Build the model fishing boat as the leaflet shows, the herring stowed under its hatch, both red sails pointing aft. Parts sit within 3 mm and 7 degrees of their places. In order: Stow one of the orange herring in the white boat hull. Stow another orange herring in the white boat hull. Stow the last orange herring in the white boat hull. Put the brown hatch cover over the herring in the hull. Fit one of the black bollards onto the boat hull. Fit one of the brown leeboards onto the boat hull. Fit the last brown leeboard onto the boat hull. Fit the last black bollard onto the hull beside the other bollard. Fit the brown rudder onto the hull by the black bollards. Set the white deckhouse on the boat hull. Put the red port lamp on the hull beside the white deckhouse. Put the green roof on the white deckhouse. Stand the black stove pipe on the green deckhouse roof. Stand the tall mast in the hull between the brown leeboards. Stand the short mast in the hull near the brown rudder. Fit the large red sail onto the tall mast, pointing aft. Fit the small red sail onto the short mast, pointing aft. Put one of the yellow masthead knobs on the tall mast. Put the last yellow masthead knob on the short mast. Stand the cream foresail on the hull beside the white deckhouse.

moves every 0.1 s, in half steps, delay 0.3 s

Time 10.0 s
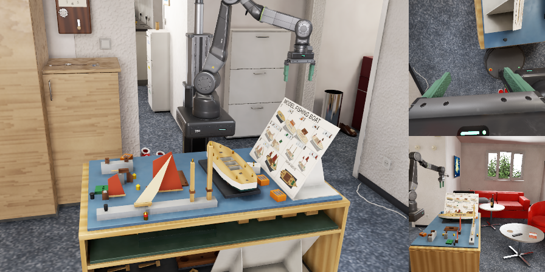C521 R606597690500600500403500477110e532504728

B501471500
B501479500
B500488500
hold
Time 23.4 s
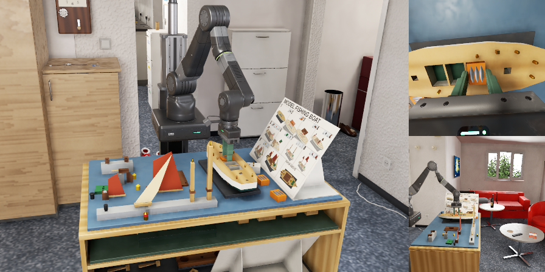C521 R526656602500600500469500595035e510528661

R498496499500500500508
R500484500500496500500
R506472500500490500500
R522468495500472500500
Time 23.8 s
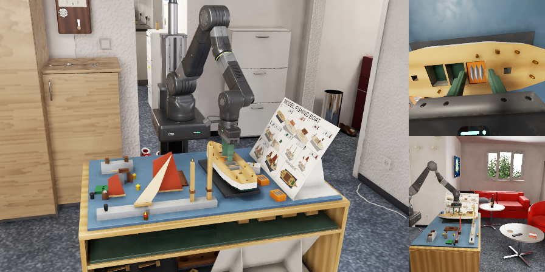C521 R526656602500600500469500595054e510528661

R537472487500450500500
R550480482500432500500
R559486480500418500500
R563492480500414500500
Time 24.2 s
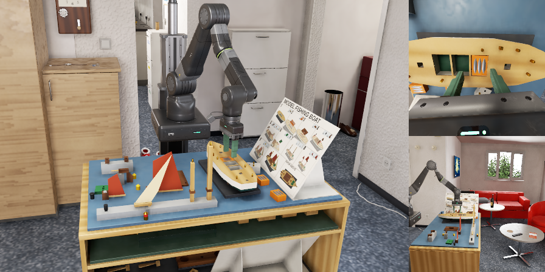C521 R529651601500600500454500589054e510526663

R564498478500412500500
R566506478500412500500
R563514480500414500500
R557524482500420500500
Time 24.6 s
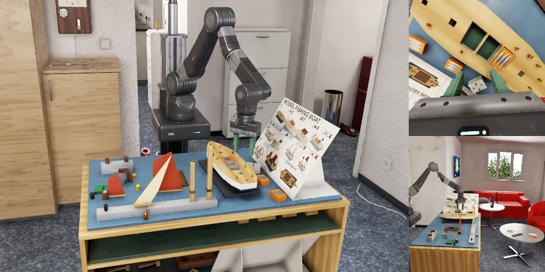C521 R543648596500600500411500545054e516530662

R548534484501432498500
R534550488501452498500
R518560494500472500500
R507550498498488499500
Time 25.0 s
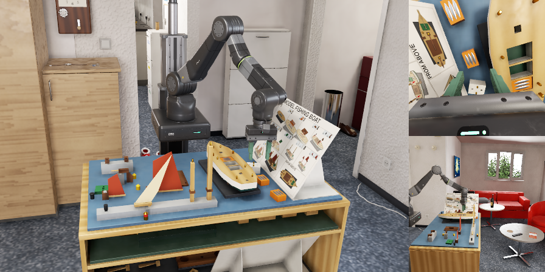C521 R557653591499600500402499483054e524538659

R500532500
R498514501
hold
hold
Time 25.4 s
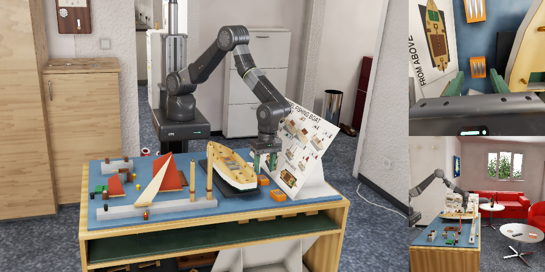C521 R561664589500600500407500464054e529546654

R495512503500502500500
R491526504
R493528502
R496522501
R498512501
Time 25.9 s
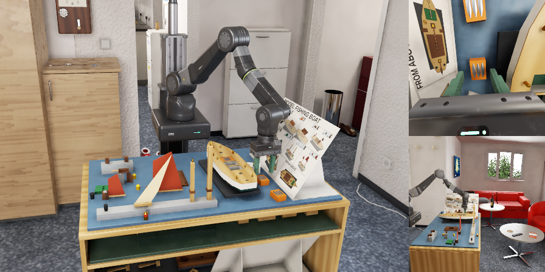C521 R561667589500600500406500465054e530548653

hold
hold
R498498501500500500460
R498498501500500500460
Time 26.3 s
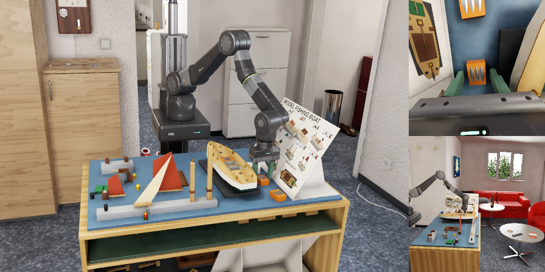C521 R560672590500600500406500465054e531551652

R498498499500500500460
R500498500501500498460
R498498501501500498490
R498498501500500500490
R498498501500500500490
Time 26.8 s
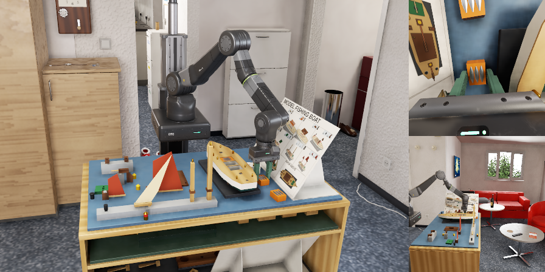C521 R560672590500600500406500465035e531551652

hold
hold
hold
hold
R499484502
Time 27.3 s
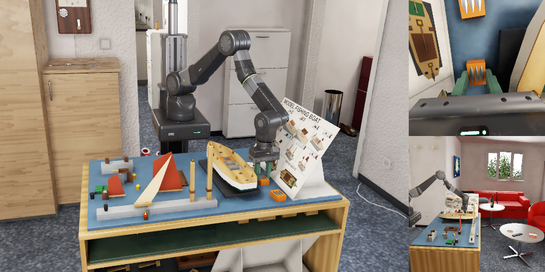C521 R560672590500600500406500465035e531551651

R499464502
R496442501500498500500
R491424502500492500500
R479416503500472500500
R464418503500452500500
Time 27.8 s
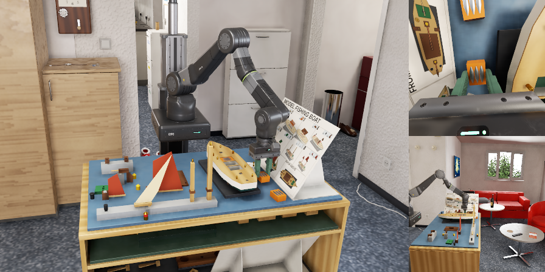C521 R560667590500600500406500465035e530548653

R451432504500436500500
R445450504500424500500
R443468504500420500500
R443482505499420502500
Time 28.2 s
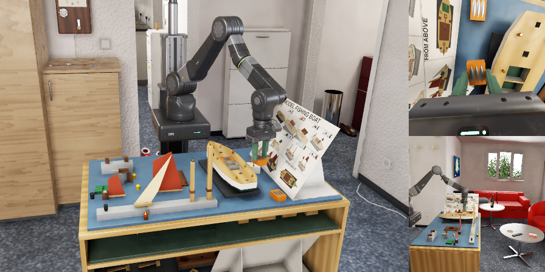C521 R556651590500600500416500446035e524538658

R443492505499420502500
R445498504500420500500
R449506505500428500500
R455512505500438500500
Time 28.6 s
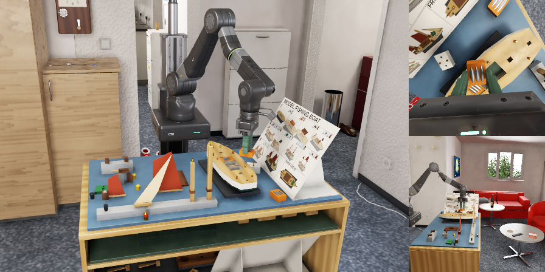C521 R543644591500600500461500408035e516531661

R466518503499452502500
R477522502499466502500
R487526503500482500500
R493524502
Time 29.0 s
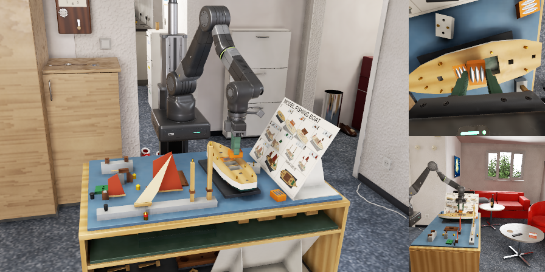C521 R532645591500600500515500401035e510528660

R498514501
R499502502500500500500
R499498502
hold
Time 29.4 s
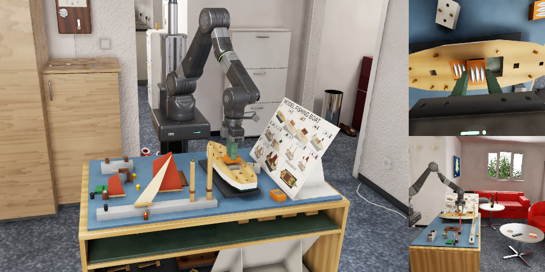C521 R529651591500600500531500405035e510530658

hold
R498500499
R498504499501498498500
R498508501
R498508501
R498508501
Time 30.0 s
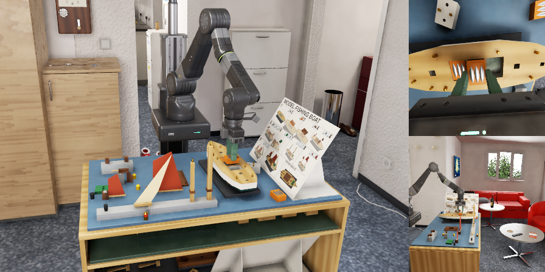C521 R529652591500600500531500405035e510531658

R499508502
R499508502
R499510502
R498510501
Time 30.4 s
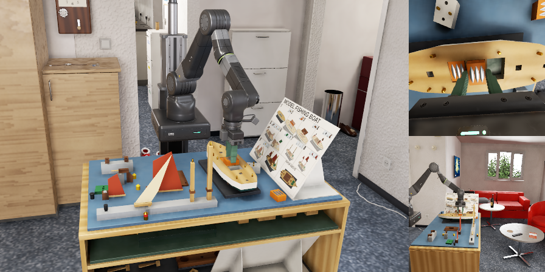C521 R529654591501600500532500405035e511532657

R498508501
hold
R499500502
hold
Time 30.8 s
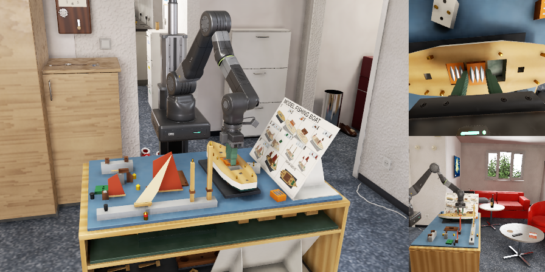C521 R529656591501600501532500405035e511533655

hold
R499498502498500499511
hold
hold
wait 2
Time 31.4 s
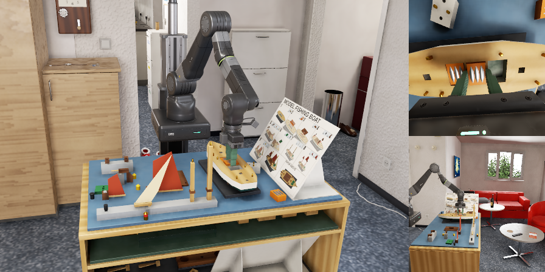C521 R529657591501600500532500405035e511533655

hold
R498496501500500500508
R500486500500502500500
R505474497500506500500
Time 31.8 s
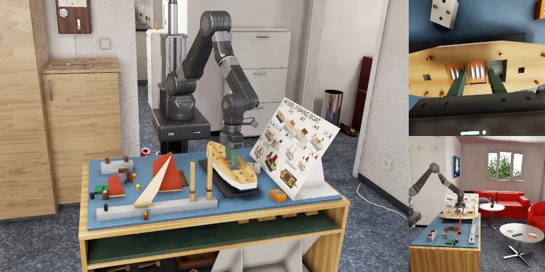C521 R529657591501600500532499405046e511533655

R521468485500522500500
R539470469500542500500
R557478457500558500500
R570486448500570500500
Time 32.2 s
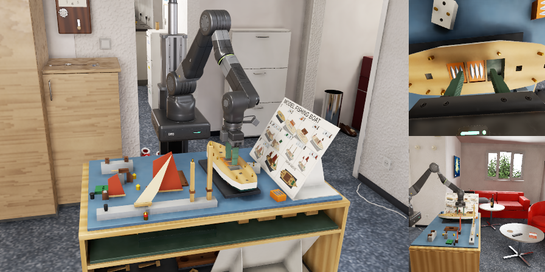C521 R529655591501600500530500405054e511532657

R577494444500578500500
R578500442500580500500
R578510442500580500500
R575518443500580500500
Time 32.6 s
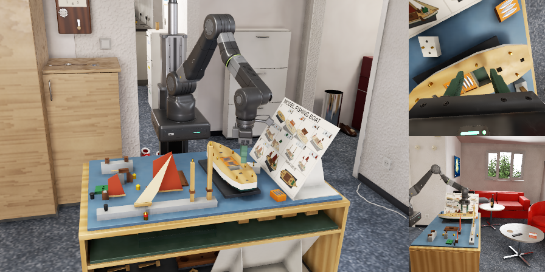C521 R542649582500600500488500401054e516537654

R572530447500576500500
R564542453498566499500
R544550466499548498500
R526550480499530498500
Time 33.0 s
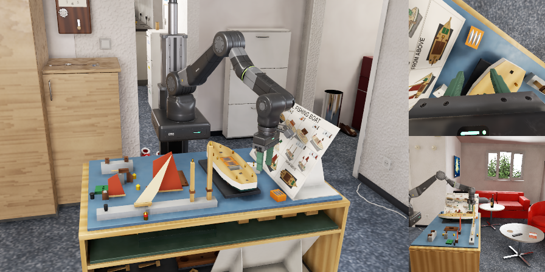C521 R559651568499600501432500427054e526554646

R510540492
R501528498
R498512501498500499500
hold
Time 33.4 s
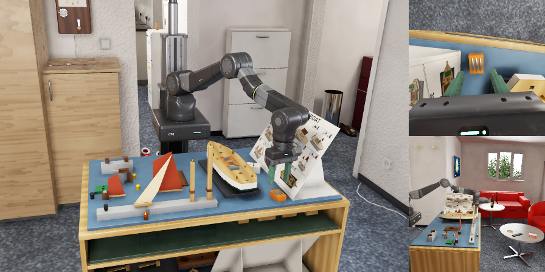C521 R570662560500600501409500458054e533573640

hold
hold
R496512501500502500500
R496526501500504500500
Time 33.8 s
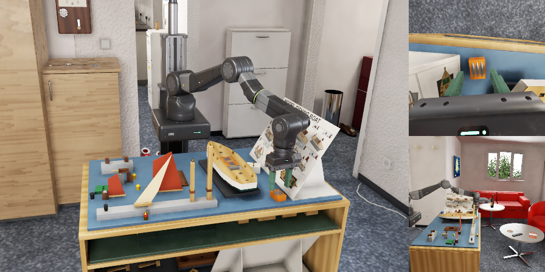C521 R571666560500600500409500459054e534575639

R496528501
R498520499501502498500
R498510501
hold
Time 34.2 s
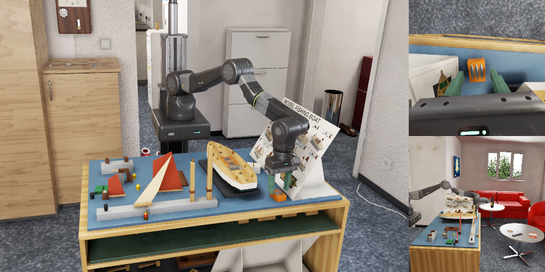C521 R570670560499600500408499460054e534577639

hold
R498498501500500500460
R498498501500500500460
R498498501500500500460
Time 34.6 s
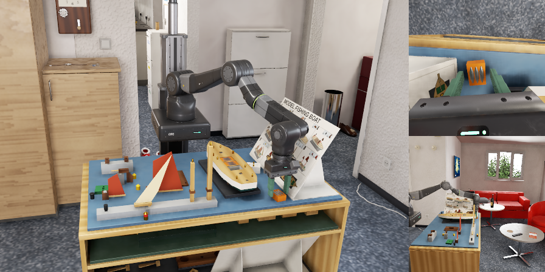C521 R570672560500600500408500461054e534578638

R499498502500500500460
R499498502500500500490
R498498501500500500490
R498498501498500499490
hold
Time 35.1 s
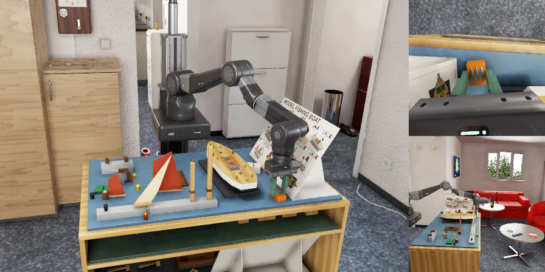C521 R570672560500600500408500461035e534579638

R498498501500500500500
hold
hold
hold
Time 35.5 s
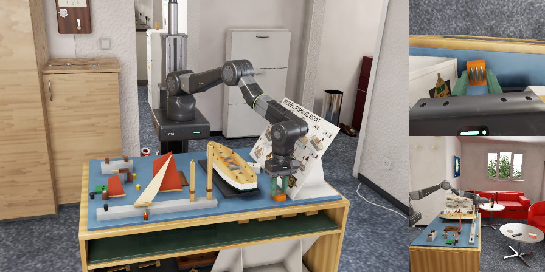C521 R570672560500600500408500461035e534578638

hold
R498482501
R498462501500498500500
R490436506500490500500
R480418513500478500500
R456412526500454500500
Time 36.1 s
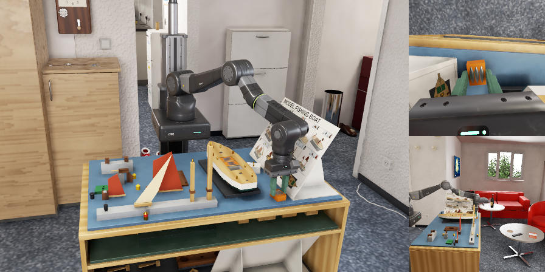C521 R570672560500600500408500461035e534577638

R437416535500432500500
R427432541500422500500
R424454544502416501500
R422474543502414501500
